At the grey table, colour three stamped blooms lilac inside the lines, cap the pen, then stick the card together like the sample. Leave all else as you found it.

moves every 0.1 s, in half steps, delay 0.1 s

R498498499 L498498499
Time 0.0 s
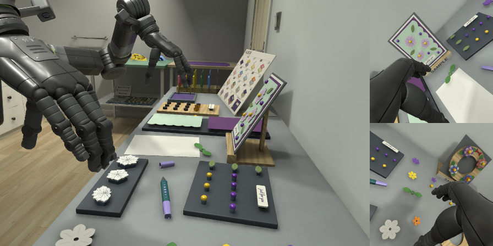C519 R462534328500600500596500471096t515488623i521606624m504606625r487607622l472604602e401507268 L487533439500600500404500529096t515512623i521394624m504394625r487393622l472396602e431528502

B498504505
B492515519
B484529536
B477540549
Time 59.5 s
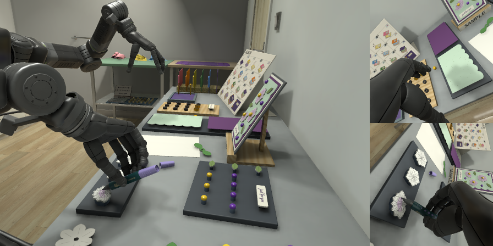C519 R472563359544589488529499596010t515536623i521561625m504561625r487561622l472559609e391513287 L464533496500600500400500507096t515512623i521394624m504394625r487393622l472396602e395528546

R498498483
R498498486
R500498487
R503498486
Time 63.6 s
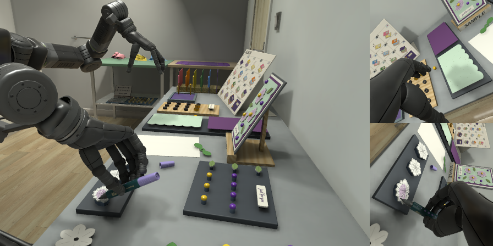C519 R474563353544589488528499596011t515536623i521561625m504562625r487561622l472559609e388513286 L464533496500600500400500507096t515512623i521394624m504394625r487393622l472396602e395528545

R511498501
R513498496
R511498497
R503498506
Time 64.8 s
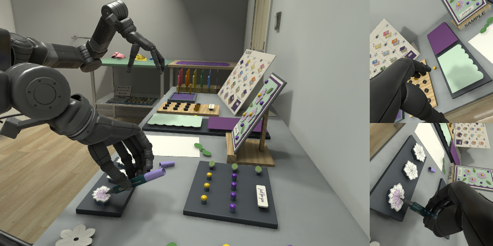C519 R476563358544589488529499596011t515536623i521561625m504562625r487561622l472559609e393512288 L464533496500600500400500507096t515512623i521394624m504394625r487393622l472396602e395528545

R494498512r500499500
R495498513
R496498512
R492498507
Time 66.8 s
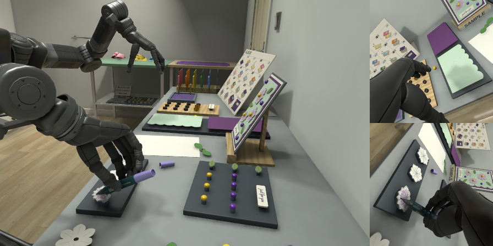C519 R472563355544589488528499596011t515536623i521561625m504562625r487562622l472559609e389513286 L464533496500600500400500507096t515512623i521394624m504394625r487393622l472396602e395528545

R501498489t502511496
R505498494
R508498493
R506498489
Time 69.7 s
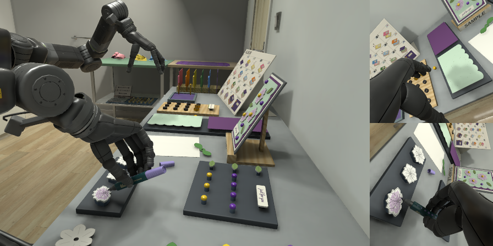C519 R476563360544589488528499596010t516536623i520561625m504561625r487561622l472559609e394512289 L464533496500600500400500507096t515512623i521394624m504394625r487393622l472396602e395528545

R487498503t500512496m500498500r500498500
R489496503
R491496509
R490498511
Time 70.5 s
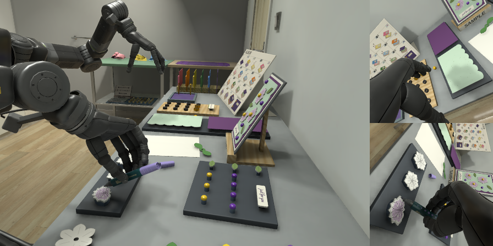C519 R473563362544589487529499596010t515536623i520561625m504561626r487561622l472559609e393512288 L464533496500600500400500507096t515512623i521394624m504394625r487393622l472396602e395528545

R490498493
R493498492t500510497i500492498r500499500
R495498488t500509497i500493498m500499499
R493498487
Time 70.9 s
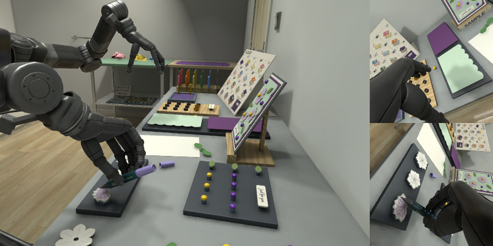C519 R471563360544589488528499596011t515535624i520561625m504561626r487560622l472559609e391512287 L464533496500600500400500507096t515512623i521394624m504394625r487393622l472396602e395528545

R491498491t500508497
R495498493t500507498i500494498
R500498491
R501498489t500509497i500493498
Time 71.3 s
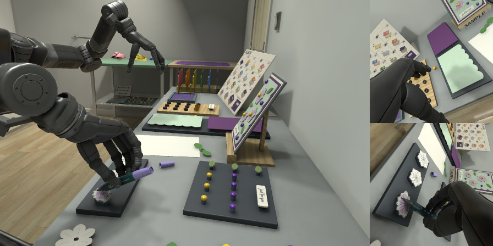C519 R470563358544589488528499596011t515535624i520561625m504561625r487560622l472559609e389513287 L464533496500600500400500507096t515512623i521394624m504394625r487393622l472396602e395528545

R499498488t500510497
R499498488t500511497m500498500l500499500
R498498490
R502498492t500510497
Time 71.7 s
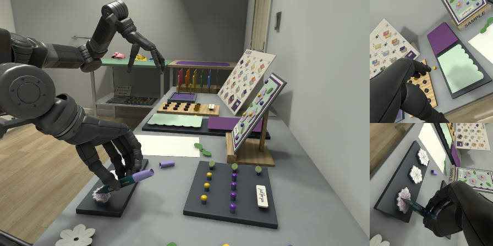C519 R471563356544589488529499596011t515535624i521561625m504561626r487561622l472558609e388513286 L464533496500600500400500507096t515512623i521394624m504394625r487393622l472396602e395528545

R505498491
R503498490t499508497m500499499
R499498488t499507498i500494498
R503498490t499506498e496496498
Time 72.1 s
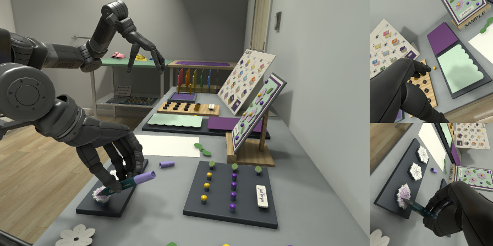C519 R472563354544589488528499596011t515535624i521561625m504561626r487561622l472558609e388513286 L464533496500600500400500507096t515512623i521394624m504394625r487393622l472396602e395528545

R507498495t500507498e504492502
R508498493t500508497
R505498491t500509497
R504498493i500494498
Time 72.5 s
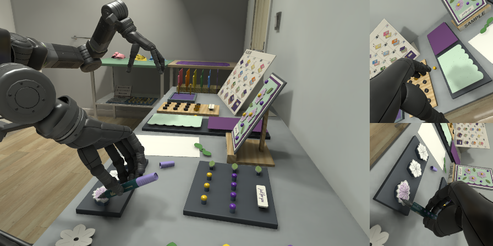C519 R473563353544589488528499596011t515535624i521560625m504561625r487561622l472558609e388512286 L464533496500600500400500507096t515512623i521394624m504394625r487393622l472396602e395528545

R505498498t500510497
R508498502t500511497i500493498m500498500r501498499
R509498500
R509498496
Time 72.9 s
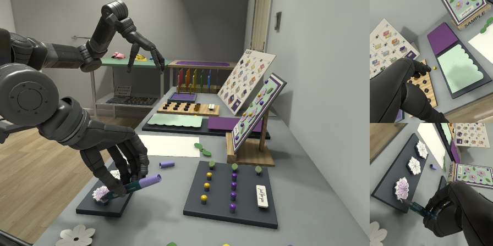C519 R475563352544589488528499596011t515535624i521560625m504561626r487561622l472558609e389512287 L464533496500600500400500507096t515512623i521394624m504394625r487393622l472396602e395528545

R509498491
R508498497t500508497m500499499r500499500
R506498505i499494498
R503498511t500507498
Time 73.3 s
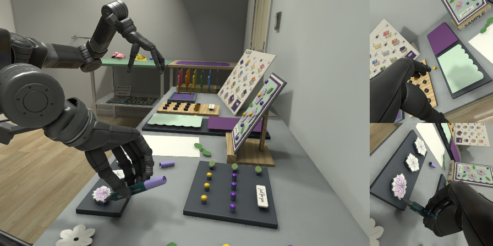C519 R477563352543589488528499596011t515535624i521560625m504561626r487561622l472558609e390513287 L464533496500600500400500507096t515512623i521394624m504394625r487393622l472396602e395528545

R501496512m500499500r500498499
R498496508t501510497
Ri500494498
Rr500499500
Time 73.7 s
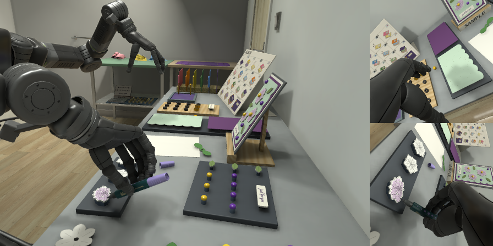C519 R477563354544589488528500596011t515535624i520560625m504561626r487560622l472558609e391512288 L464533496500600500400500507096t515512623i521394624m504394625r487393622l472396602e395528545

hold
hold
R501498503t500509497
R503498508
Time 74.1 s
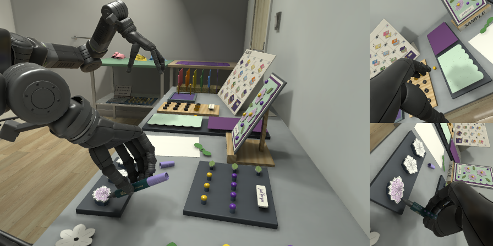C519 R477563354544589488528499596011t515535624i521561625m504561626r487561623l472558609e392512288 L464533496500600500400500507096t515512623i521394624m504394625r487393622l472396602e395528545

R501498512
R499498511
R493498510
R489498508
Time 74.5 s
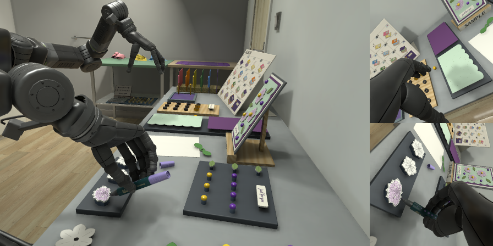C519 R478563356544589488529499596011t515535624i521561625m504561626r487561623l472558609e393512288 L464533496500600500400500507096t515512623i521394624m504394625r487393622l472396602e395528545

R493498510
R499498511
R500498509
R496498507
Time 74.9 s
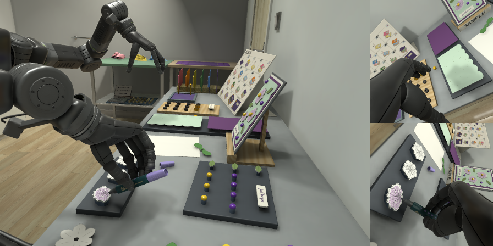C519 R477563358544589488529499596011t515535624i521561625m504561626r487561623l472558609e394512289 L464533496500600500400500507096t515512623i521394624m504394625r487393622l472396602e395528545

R494498508
R494496508
R497496510
R496498512
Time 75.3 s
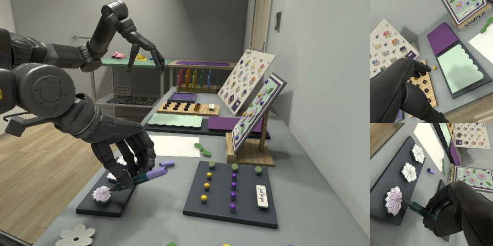C519 R476563359544589488529499596011t515535624i521561625m504561626r487561623l472558609e394512289 L464533496500600500400500507096t515512623i521394624m504394625r487393622l472396602e395528545

R494498508
R487498503
R487498503
R490498506
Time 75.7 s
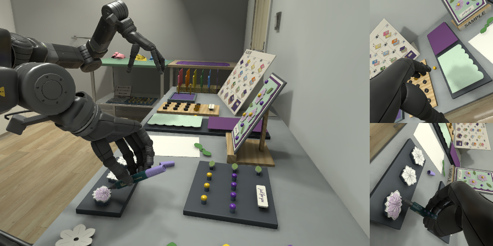C519 R475563361544589488528499596011t515535624i521561625m504561626r487561623l472558609e394512289 L464533496500600500400500507096t515512623i521394624m504394625r487393622l472396602e395528545

R493498510
R490498511
R488498505
R490498497
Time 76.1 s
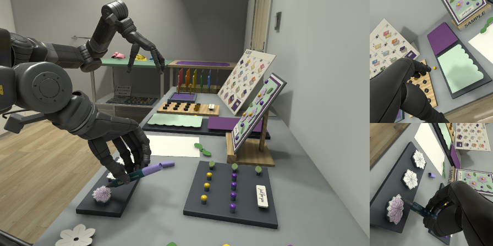C519 R473563363544589488528499596011t515535624i521561625m504561626r487561623l472558609e394512289 L464533496500600500400500507096t515512623i521394624m504394625r487393622l472396602e395528545

R492498489
R493498487
R491498491
R488498496
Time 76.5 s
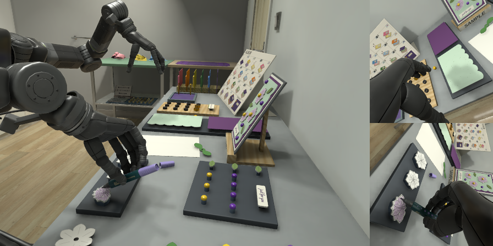C519 R472563361544589488528499596011t515535624i521561625m504561626r487561623l472558609e392512288 L464533496500600500400500507096t515512623i521394624m504394625r487393622l472396602e395528545

R492498494e491494495
R497498487
R496498487
R491498491
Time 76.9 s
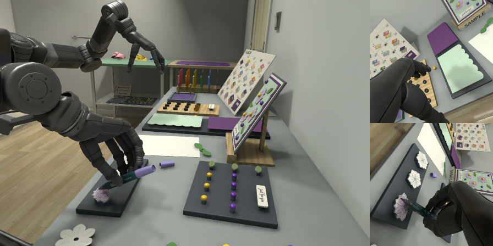C519 R471563359544589488529499596011t515535624i521561625m504561626r487561623l472558609e390512287 L464533496500600500400500507096t515512623i521394624m504394625r487393622l472396602e395528546

R493498492
R500498491
R501498489
R501498489
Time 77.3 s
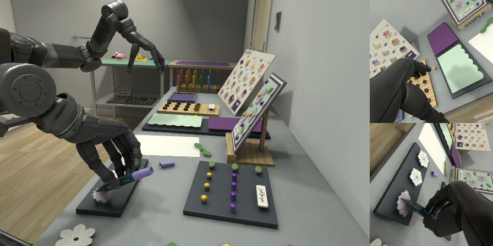C519 R471563358544589488528499596011t515535624i521561625m504561626r487561623l472558609e389512287 L464533496500600500400500507096t515512623i521394624m504394625r487393622l472396602e395528546

R499498488
R498498490t501509497i500494498m500498499r500498499
R502498492
R505498491
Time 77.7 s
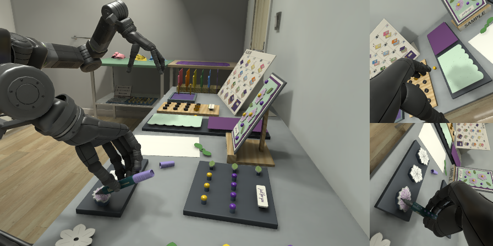C519 R471563356544589488529499596011t515535624i521561625m504561626r487560622l472558609e388512286 L464533496500600500400500507096t515512623i521394624m504394625r487393622l472396602e395528546

R503498490
R497498487
R502498492t501510497i500493498
R507498495
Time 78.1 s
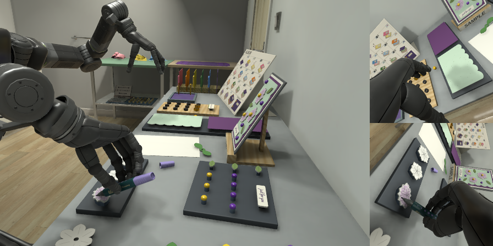C519 R471563354543589488529499596011t516535624i521561625m504561626r487560622l472558609e387513286 L464533496500600500400500507096t515512623i521394624m504394625r487393622l472396602e395528546

R510498494
R505498491i499493498
R504498493t500510497
R506498497
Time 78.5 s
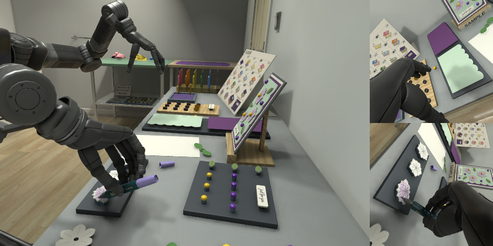C519 R473563352543589488528499596011t516535624i521561625m504561626r487560622l472558609e388513286 L464533496500600500400500507096t515512623i521394624m504394625r487393622l472396602e395528546

hold
hold
hold
R496498503
R496498507
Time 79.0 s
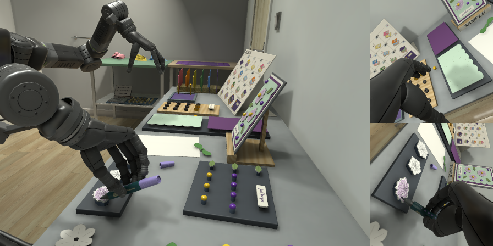C519 R474563352544589488528499596011t516535624i520561625m504561626r487560622l472558609e388513286 L464533496500600500400500507096t515512623i521394624m504394625r487393622l472396602e395528546

R497498510
R500498509
R501498507t500509497i500494498
R502498505
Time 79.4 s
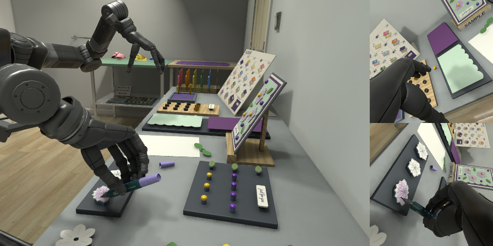C519 R474563354544589488528500596011t515535624i520561625m504561626r487560622l472558609e390513287 L464533496500600500400500507096t515512623i521394624m504394625r487393622l472396602e395528546

R502498501
R504498497
R504498497
R504498502
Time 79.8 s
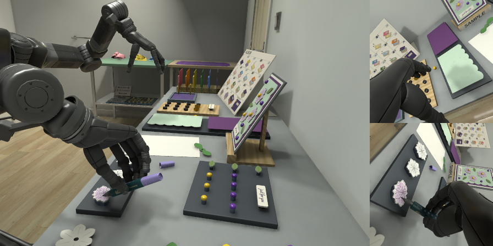C519 R475563354544589488528499596011t515535624i521561625m504561626r487560622l472558609e390513287 L464533496500600500400500507096t515512623i521394624m504394625r487393622l472396602e395528546

R503498506
R503498506
R501498507
R497498510
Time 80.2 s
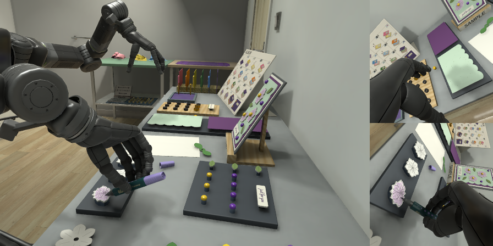C519 R476563355543589488529499596011t515535624i521561625m504561626r487560622l472558609e392513288 L464533496500600500400500507096t515512623i521394624m504394625r487393622l472396602e395528546

R494498511
R493498510
R493496510
R493498510
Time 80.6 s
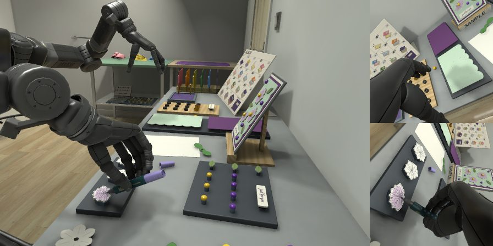C519 R475563357544589488529499596011t515535624i521561625m504561626r487560622l472558609e392512288 L464533496500600500400500507096t515512623i521394624m504394625r487393622l472396602e395528546

R494498508e502494501
R494498508e502492501
R494496508
R494498508
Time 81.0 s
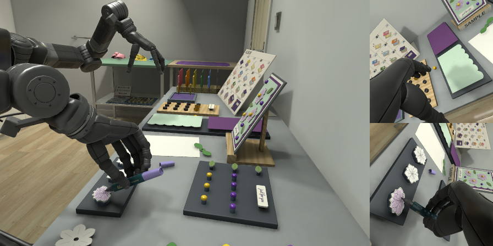C519 R474563359544589487529500596011t515535624i521561625m504561626r487560622l472558609e393511288 L464533496500600500400500507096t515512623i521394624m504394625r487393622l472396602e395528545

R494498508
R493498505
R494498499
R495498493
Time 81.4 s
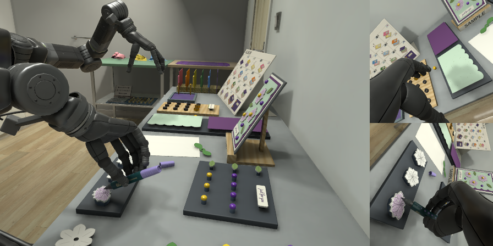C519 R473563360544589488528499596011t515535624i521561625m504561626r487560622l472558609e393511288 L464533496500600500400500507096t515512623i521394624m504394625r487393622l472396602e395528545

R497498489
R497498489
R497498489
R497498489t500510497i500493498r501499500
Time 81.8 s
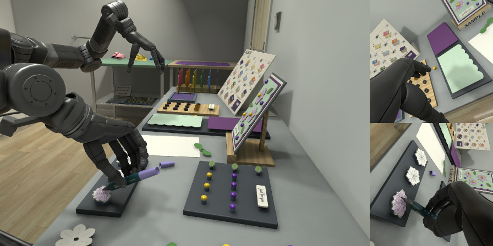C519 R473563359544589488528499596011t515535624i521561625m504561626r487560622l472558609e391512288 L464533496500600500400500507096t515512623i521394624m504394625r487393622l472396602e395528545

R499498488
R501498489
R500498491
R497498492
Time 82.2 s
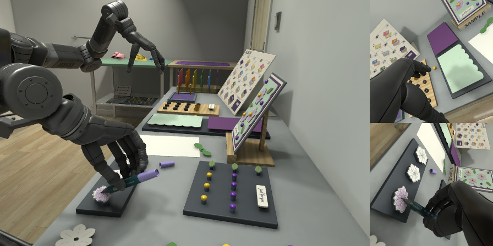C519 R473563357544589488528499596011t515535624i521561625m504561626r488560622l472558609e390512287 L464533496500600500400500507096t515512623i521394624m504394625r487393622l472396602e395528545

R498498490
R498498490
hold
hold
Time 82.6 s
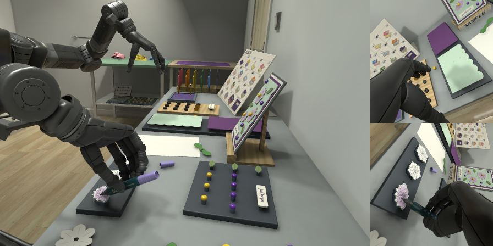C519 R473563355544589488528499596011t515535624i521561625m504561626r488560622l472558609e389512287 L464533496500600500400500507096t515512623i521394624m504394625r487393622l472396602e395528545

hold
R498496499
R499492502
R501486507
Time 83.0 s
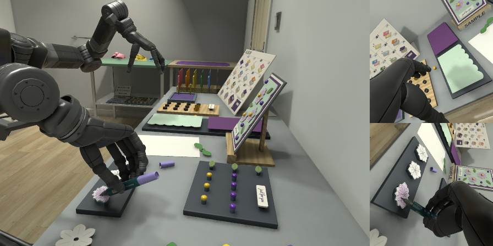C519 R473563355544589488529499596011t515535624i521561625m504561626r488560622l472558609e389512287 L464533496500600500400500507096t515512623i521394624m504394625r487393622l472396602e395528545

R505484516
R511482526
R516482538
R522480550
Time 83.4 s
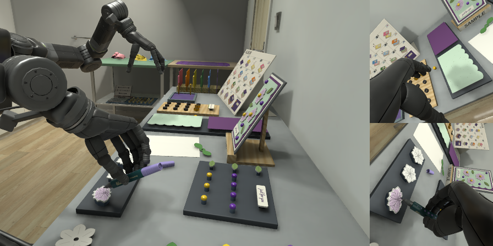C519 R475560360544589488528500596011t515535624i521561625m504561626r488560622l472558609e394511289 L464533496500600500400500507096t515512623i521394624m504394625r487393622l472396602e395528545

R523482555e547482531
R522484550e544482532
R517488540e535484527
R510492528e526494520
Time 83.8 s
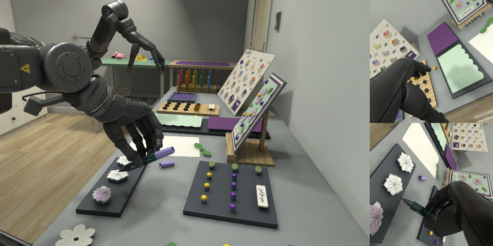C519 R480557371543589487528500596011t515535624i521561625m504561626r488560622l472558609e402508295 L464533496500600500400500507096t515512623i521394624m504394625r487393622l472396602e395528546

R507494517
R501496507
hold
hold
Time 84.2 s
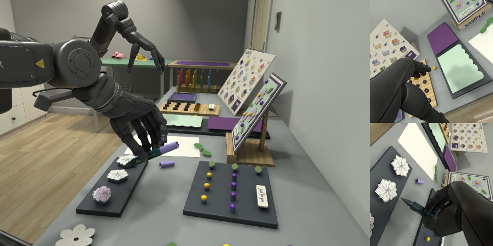C519 R481557372544589487529500596011t515535624i521561625m504561626r488560622l472558609e404507297 L464533496500600500400500507096t515512623i521394624m504394625r487393622l472396602e395528546

hold
R497500489
R495502479
R490506463
R486508448
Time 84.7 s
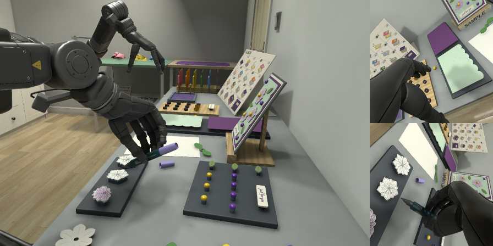C519 R481557370544589488529499596011t515535624i521561625m504561626r488560622l472558609e402508294 L464533496500600500400500507096t515512623i521394624m504394625r487393622l472396602e395528546

R485510438
R485512438
R486514448
R489514460
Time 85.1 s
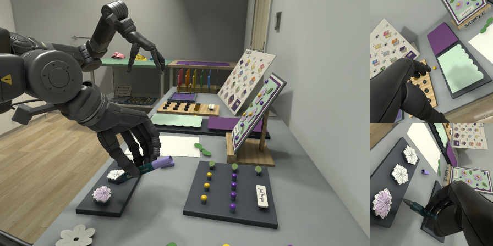C519 R478560357544589488528499596011t515535624i521561625m504561626r488560622l472558609e393511289 L464533496500600500400500507096t515512623i521394624m504394625r487393622l472396602e395528546

R494514477
R497512489
R497510496
R498506499
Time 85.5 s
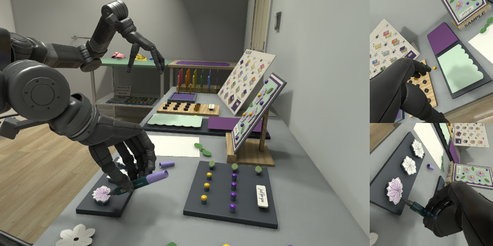C519 R477563354544589488528499596011t515535624i521561625m504561626r488560622l472558609e391513288 L464533496500600500400500507096t515512623i521394624m504394625r487393622l472396602e395528546

hold
hold
R500498504
R500498509e507492504
